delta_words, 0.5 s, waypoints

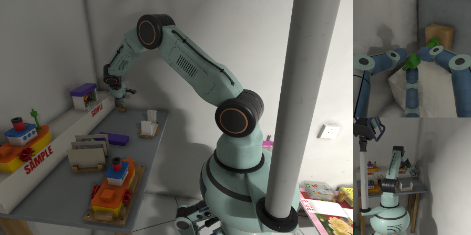R -307 409 1000, -6 74 67, -60 51 -62, 20, tips 0 -17 147, 16 9 147, -16 9 147. Base. Camera 495, 2 46 89, 100 -5 0

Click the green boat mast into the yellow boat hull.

R right 0 close 19t500516492i480489488m520489488
